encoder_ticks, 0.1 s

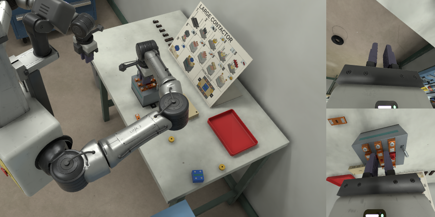R joints 95 16 -97 83 96 -85 -94, 565 -23 119, 0 0 -100, 34 94 0, 18. L joints 114 48 -109 122 103 -81 72, 430 198 175, 0 0 -100, 2 -100 0, 18. Torso joints 229. Base. Camera -124 -655 1188, 48 35 -81, 69 -72 9
3133,2231,940,2995,3137,1085,983,18,3347,2592,810,3435,3225,1123,2865,18,229,0,0,2048

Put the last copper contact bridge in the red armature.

3148,2253,947,3036,3146,1074,1115,27,3347,2592,810,3436,3225,1123,2865,18,229,0,0,2048
